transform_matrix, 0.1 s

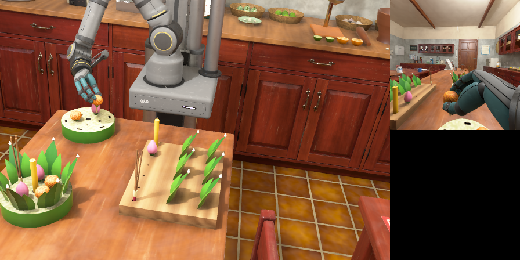R 388 -143 132, 44 69 -58, 89 -24 39, 26, tips 13 18 105, 17 56 105, 3 57 105. Camera 1451 230 678, -87 -6 -49, -12 99 9
matrix: -0.131 0.887 0.443 0.388 0.687 -0.241 0.685 -0.143 0.714 0.394 -0.578 0.132; gripper: 0.026; thumb: 0.013 0.018 0.105; index: 0.017 0.056 0.105; middle: 0.003 0.057 0.105

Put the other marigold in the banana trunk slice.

matrix: -0.040 0.854 0.518 0.350 0.700 -0.346 0.625 -0.190 0.713 0.388 -0.584 0.127; gripper: 0.011; thumb: 0.013 0.024 0.104; index: 0.018 0.054 0.105; middle: 0.003 0.056 0.105
